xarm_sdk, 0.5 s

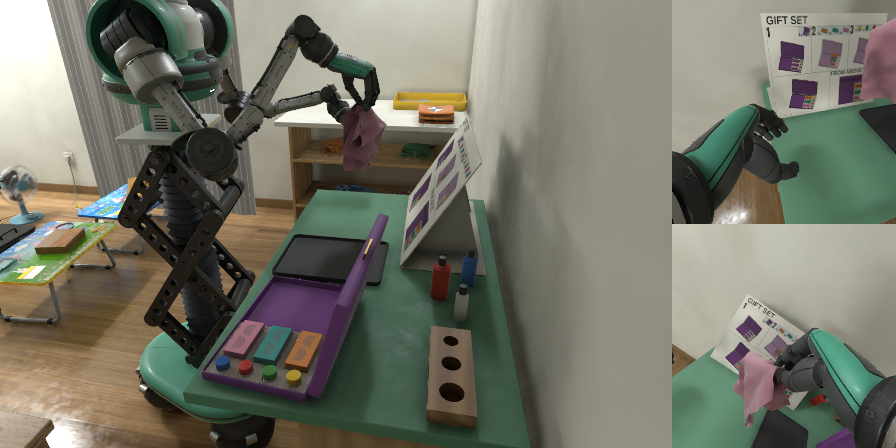R 499 -102 1136, 20 18 -96, 98 0 21, 0, tips 15 41 124, 23 52 126, 4 52 126, -13 47 122, -28 49 110. L 480 138 936, -5 -60 -80, -100 9 0, 51, tips 14 -13 124, 21 -79 126, 4 -79 125, -12 -80 121, -27 -82 109. Base. Camera 499 -1200 1358, -6 89 -45, 100 6 -2
right.set_servo_cartesian([498.7, -101.9, 1136.3, 167.9, -9.9, 91.9])
right.set_gripper_position(0)
right.move_thumb(14.7, 40.6, 124.1)
right.move_index(23.4, 51.7, 125.9)
right.move_middle(4.0, 51.6, 126.0)
right.move_ring(-12.7, 47.3, 121.9)
right.move_little(-27.9, 48.8, 109.5)
left.set_servo_cartesian([480.4, 138.0, 935.8, 180.0, -37.3, -95.1])
left.set_gripper_position(450)
left.move_thumb(14.4, -13.5, 123.9)
left.move_index(20.7, -79.5, 125.6)
left.move_middle(4.0, -79.2, 125.4)
left.move_ring(-12.5, -80.0, 121.4)
left.move_little(-27.4, -81.6, 109.4)
base.move(0.0, 0.0, 0.0)

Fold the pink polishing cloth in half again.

right.set_servo_cartesian([498.7, -101.9, 1136.2, 167.9, -9.9, 91.9])
right.set_gripper_position(2)
right.move_thumb(17.0, 61.2, 115.4)
right.move_index(20.1, 38.5, 120.2)
right.move_middle(4.6, 44.4, 122.3)
right.move_ring(-12.6, 48.0, 121.8)
right.move_little(-27.8, 48.8, 109.5)
left.set_servo_cartesian([480.5, 137.9, 935.8, 179.9, -37.3, -95.1])
left.set_gripper_position(452)
left.move_thumb(14.4, -13.3, 124.5)
left.move_index(20.6, -79.4, 125.6)
left.move_middle(3.8, -78.8, 125.9)
left.move_ring(-12.5, -80.1, 121.4)
left.move_little(-27.3, -81.8, 109.4)
